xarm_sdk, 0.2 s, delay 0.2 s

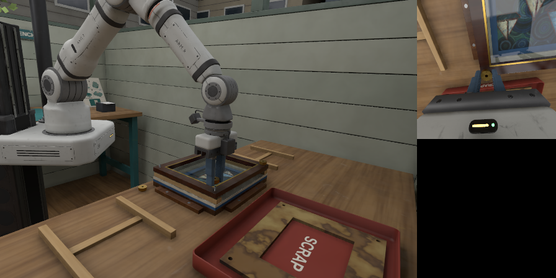R 553 -328 94, 1 0 -100, 73 68 0, 25. Base. Camera 466 -892 351, 11 96 -26, 99 -10 5
arm.set_servo_cartesian([552.9, -327.6, 94.1, 179.9, 0.3, 132.7])
arm.set_gripper_position(191)
base.move(0.0, 0.0, 0.0)

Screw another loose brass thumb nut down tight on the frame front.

arm.set_servo_cartesian([555.4, -331.7, 87.1, 179.9, 0.4, 132.7])
arm.set_gripper_position(0)
